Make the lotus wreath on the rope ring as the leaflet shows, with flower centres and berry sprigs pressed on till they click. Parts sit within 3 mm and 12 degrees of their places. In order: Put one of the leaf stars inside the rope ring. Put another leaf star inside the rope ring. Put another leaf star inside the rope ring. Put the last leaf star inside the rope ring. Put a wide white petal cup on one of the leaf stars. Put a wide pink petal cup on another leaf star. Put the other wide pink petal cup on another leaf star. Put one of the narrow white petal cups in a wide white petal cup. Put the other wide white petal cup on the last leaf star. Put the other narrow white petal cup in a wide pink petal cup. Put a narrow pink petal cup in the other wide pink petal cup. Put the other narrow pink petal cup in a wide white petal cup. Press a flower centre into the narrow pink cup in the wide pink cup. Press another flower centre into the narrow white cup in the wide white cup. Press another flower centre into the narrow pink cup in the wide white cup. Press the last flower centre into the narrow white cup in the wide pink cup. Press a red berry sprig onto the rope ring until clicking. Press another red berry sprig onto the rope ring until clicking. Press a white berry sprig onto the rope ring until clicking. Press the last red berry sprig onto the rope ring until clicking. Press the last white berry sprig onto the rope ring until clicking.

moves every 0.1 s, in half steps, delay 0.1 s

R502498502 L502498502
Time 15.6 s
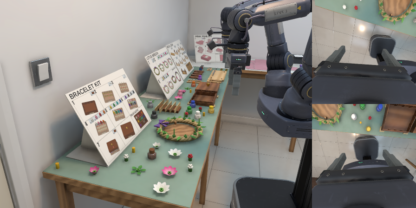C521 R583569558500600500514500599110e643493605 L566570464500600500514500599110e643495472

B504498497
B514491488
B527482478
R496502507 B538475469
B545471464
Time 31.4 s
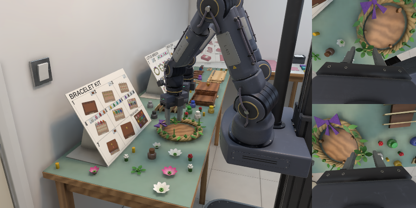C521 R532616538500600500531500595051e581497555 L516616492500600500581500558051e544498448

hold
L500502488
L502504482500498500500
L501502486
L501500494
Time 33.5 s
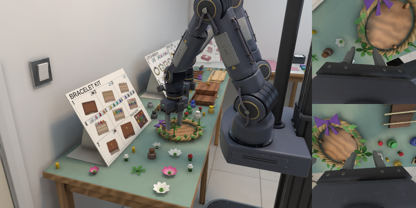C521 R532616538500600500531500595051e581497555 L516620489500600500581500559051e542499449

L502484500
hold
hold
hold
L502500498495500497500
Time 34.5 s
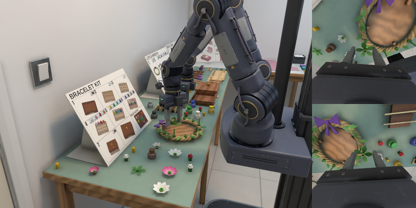C521 R532616538500600500531500595051e581497555 L516616489506599486581503558051e541500453

hold
L502500500498500500500
L502500498
hold
hold
hold
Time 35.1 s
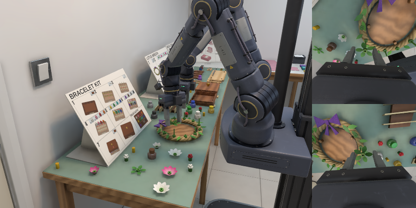C521 R532616538500600500531500595051e581497555 L516616489507598483581504558051e541501455

L502512498
L502526498
L502526498
L502518500
L502514500
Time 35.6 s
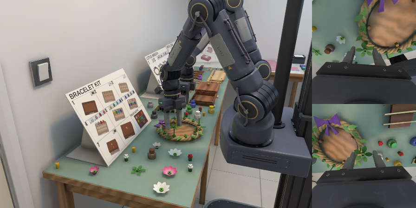C521 R532616538500600500531500595051e581497555 L516621489507598483581504558051e538502457

L500510500
L500506500
L502502500
hold
hold
L502512500
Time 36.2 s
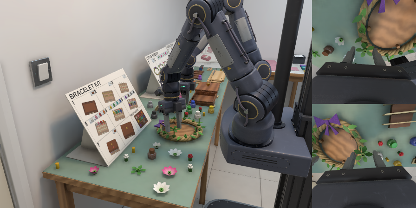C521 R532616538500600500531500595051e581497555 L516623489507598483581504558051e537503459

L502524500
L500528498
L500524498500500500507
L502514498
hold
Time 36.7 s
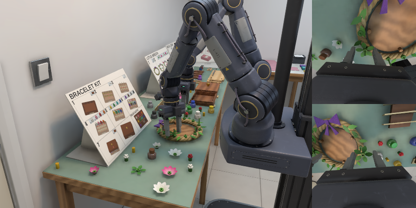C521 R532616538500600500531500595051e581497555 L516629489508598483581504558053e534506462

hold
hold
hold
R500502490 L500472498
R500506480 L497444493502498500500
R501504484 L487434475502492502500
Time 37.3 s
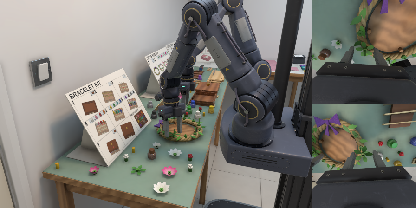C521 R532616537500600500531500595051e579497553 L516626489507598483581504559058e537503458

R501500494 L473436454504486503500
L460460433505476503500
L449484416505470505500
L446498414507470507500
L446500412507470507500
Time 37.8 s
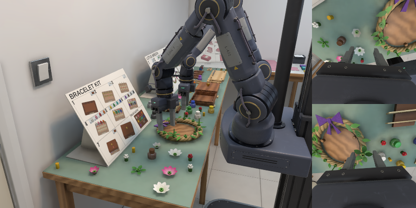C521 R532617536500600500531500595051e579498553 L507615475507599489570503572058e542499445

L445498409505468507500
L446498412505470507500
L446498414507470507500
L448502414507470507500
L452522423505474505500
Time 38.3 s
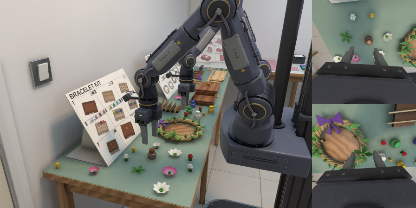C521 R532617536500600500531500595051e579497553 L491615451503600497546502589058e542501434

L463542442503478505500
L478550465
L495546487500496502500
L502526500
hold
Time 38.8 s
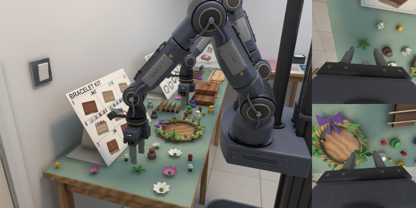C521 R532617536500600500531500595051e579497553 L483626437500600500531500595058e533507431

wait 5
R502498502
hold
hold
R502500500
hold
R502506500 L502512500500502500500
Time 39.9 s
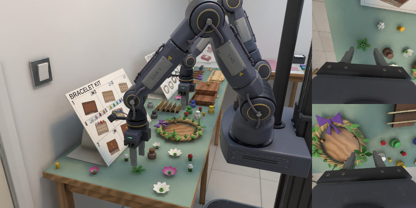C521 R532617536500600500531500595051e579498553 L483626437500600500531500595058e533507431

R502520500 L502536500500504500500
R502526500 L502548500500504500500
R502522500 L502542500500504500500
R504516501 L502528500
R504512501 L502510500
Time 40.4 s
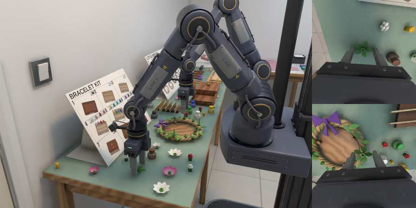C521 R532622536500600500531500595051e575499552 L483636437500600500534500594058e527512431

R502508500
R502504500 L502498500
hold
hold
R502512500 L502498500500500500497
R502524500 L502498500500500500496
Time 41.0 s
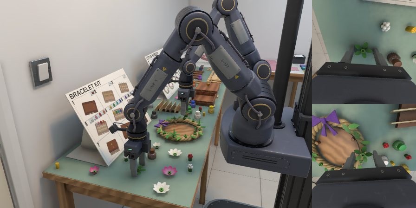C521 R532623536500600500531500595051e574500551 L483637437500600500534500594058e526513432

R502528500
R502526500500500500507 L502498500500500500497
hold
R504504503 L502498500500500502497
hold
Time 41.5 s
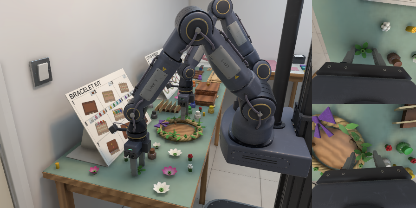C521 R532630536500600500531500595057e568503550 L483637437500600500534500594051e526513431

R502498500 L502498502500500500500
L502498502500500500496
L502498500500500500508
hold
hold
hold
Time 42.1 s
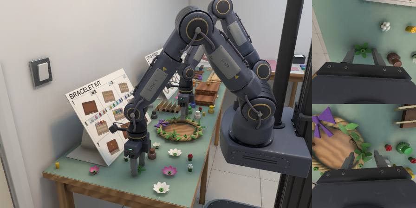C521 R532630536500600500531500595058e569503550 L483637437500600500534500594051e526513432

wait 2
R502474502 L502474500
R497446505 L502446502
R478432518 L509422506
R454436534 L516412513
R433460550 L534428533
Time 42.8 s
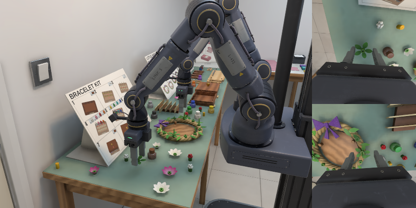C521 R528618539500600500531500595058e575499553 L484624438499600500534500594051e533507431

R421486558 L554454554
R416498561 L566476568
R414500562 L571492573500498500500
R416500561 L573498574
R419498559 L571500571
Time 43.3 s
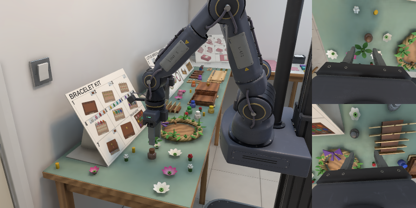C521 R504615556501600500531500595058e565508561 L501615456499600499533501594051e548498433

R414498562 L573498574
R416500561 L571498571502498498500
R417500559 L571500571
R417498559 L571500571
R417498559 L571498571
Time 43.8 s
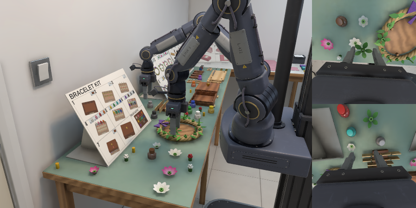C521 R480615573501600500531500595058e551523566 L521615476499600500532500595051e553495439

R419498557 L571498573
R438498545 L569500571
R457498532 L566502566500498498500
R478496516502498502500 L553504551
L536504536
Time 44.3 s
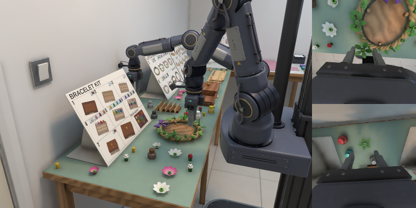C521 R466615584501600500531500595058e541540568 L537616492500600500531500595051e555494449

L519502516
L507500505
hold
hold
L500500498
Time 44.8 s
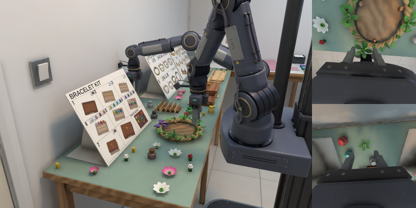C521 R465615584500600500530500595058e541541568 L541616496500600500531500595051e555494453

hold
R502498498
R503498496
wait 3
L500512498
L500526498
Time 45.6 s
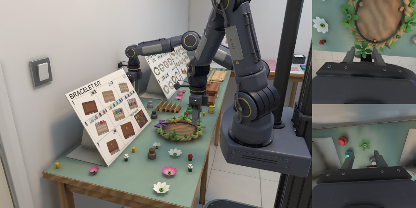C521 R465615584500600500530500595058e541541568 L540617496500600500531500595051e555494454

L502526498
L502518500
L502514500
L502510498
L502506498
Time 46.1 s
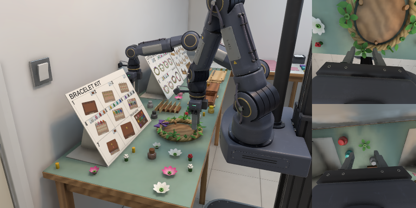C521 R465615584500600500530500595058e541541568 L540623496500600500531500595051e552496459

hold
hold
hold
R504518499 L500512500
R504540499 L500524500
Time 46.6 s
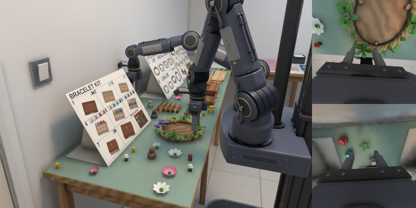C521 R466616584500600500530500595058e541541568 L540624495500600500531500595051e551496461

R504558501 L502530500
R502562500 L502524498
R502560498 L502514498
R502554498
R502542500
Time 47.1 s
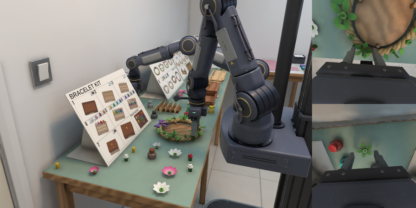C521 R466633584500600500530500595058e538548569 L540630496500600500531500595051e549499467

R502528500
R502512498
hold
hold
R500498498500500500497 L502498498500500502510
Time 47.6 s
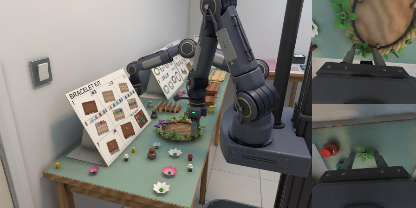C521 R466637584500600500530500595058e538550569 L540630496500600500531500595051e549499467

R500498498500500500496 L502498500500500502507
hold
hold
R502498500500500500497
hold
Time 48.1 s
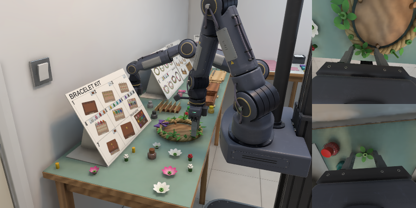C521 R466637584500600500530500595051e538550569 L540630496500600500531500595058e550498467

R502498498500500500497
hold
hold
R502498500500500502496
R502498500500500502508
R502498498500500500500
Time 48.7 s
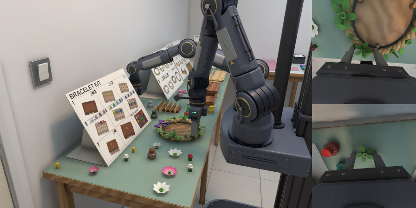C521 R466637584500600500530500595050e538550569 L540630496500600500531500595058e550498467

L500500498
hold
hold
hold
R502472500 L502472498
R502444498 L499446494
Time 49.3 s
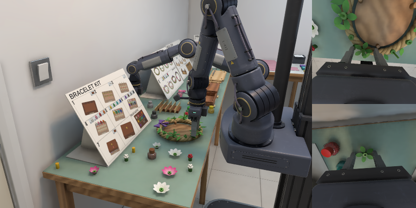C521 R466637584500600500530500595050e538549569 L540629495500600500531501595058e551497465

R507418493 L490432469500498500500
R517412487500498500500 L480438445500494500500
R541426469500492500500 L471460423500492500500
R563452449500486500500 L463484409500492500500
R575476440500484498500 L460496402500492500500
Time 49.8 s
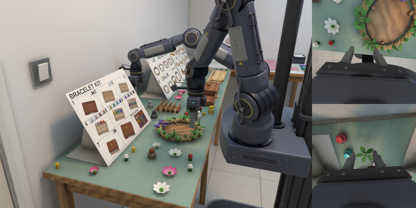C521 R470618581499600500528500596051e544535568 L536615485500600500528500596058e557493444

R580492436500482498500 L462500403500492500500
R582500435500482500500 L460500402498492500500
R582500437498484500500 L462500403498492502500
R582500439498484498500 L462500405498492502500
R582500435500482498500 L458500402498490502500
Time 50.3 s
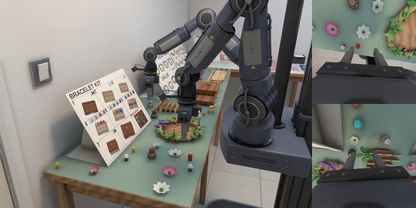C521 R491615563499600500512500599051e558515564 L525615459500600501521499598058e562494429

R582498435500482500500 L458500402500490500500
R580498436498484500500 L462498405500492500500
R582498435498482498500 L460498402498492502500
R582500437500482498500 L460500404498492502500
R582500437500484500500 L460500404498492502500
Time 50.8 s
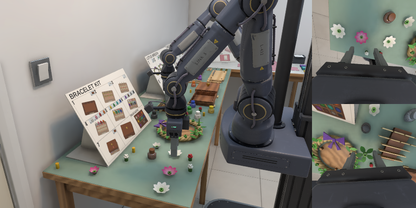C521 R515615543500600500493500600051e572502558 L512615429500600501512499599058e560495424

R580498438500484500500 L463498411498492502500
R582498439500482498500 L471498429500492500500
R582500437498482498500 L481500451
R578500438498484500500 L493500476
R575500442500484500500 L499498494
